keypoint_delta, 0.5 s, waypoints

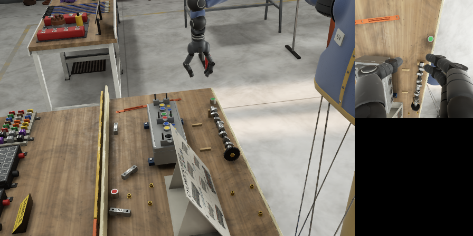R 65 861 1827, -1 100 0, 99 1 15, 56, tips 0 -40 177, 15 38 178, -15 38 178. Base. Camera 1081, -3 52 85, 100 5 0

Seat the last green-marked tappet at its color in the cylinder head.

R564578560498501493505500508t500500500i500500500m500500500 B500500500
